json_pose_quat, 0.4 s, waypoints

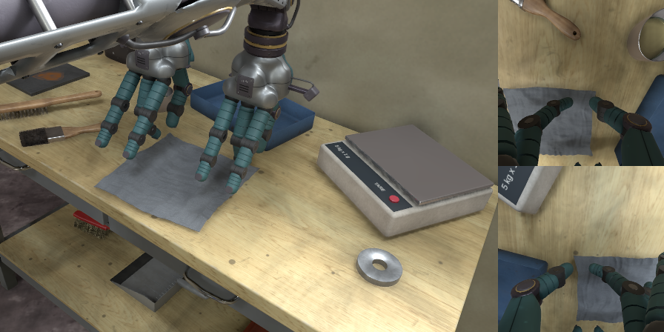R 883 112 65, 1 1 -100, -94 -34 -2, 35, tips 0 -33 232, 37 164 207, 0 31 234, -37 156 213. L 784 320 61, -1 0 -100, 94 34 -1, 36, tips 0 34 232, 37 -165 206, 0 -31 235, -37 -165 206. Camera 271 -470 604, 59 57 -57, 74 -67 10
{"right": {"position": [0.883, 0.112, 0.065], "rotation": [0.006, -0.819, 0.573, -0.004], "gripper": 0.035, "thumb": [0.000, -0.033, 0.232], "index": [0.037, 0.164, 0.207], "middle": [0.000, 0.031, 0.234], "ring": [-0.037, 0.156, 0.213]}, "left": {"position": [0.784, 0.320, 0.061], "rotation": [0.005, -0.574, -0.819, 0.002], "gripper": 0.036, "thumb": [0.000, 0.034, 0.232], "index": [0.037, -0.165, 0.206], "middle": [0.000, -0.031, 0.235], "ring": [-0.037, -0.165, 0.206]}}

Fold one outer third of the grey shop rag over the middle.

{"right": {"position": [0.877, 0.112, 0.065], "rotation": [0.003, -0.819, 0.573, -0.003], "gripper": 0.037, "thumb": [0.000, -0.034, 0.232], "ring": [-0.037, 0.164, 0.206]}, "left": {"position": [0.785, 0.320, 0.062], "rotation": [0.004, -0.574, -0.819, 0.001], "gripper": 0.037, "thumb": [0.000, 0.033, 0.232]}}
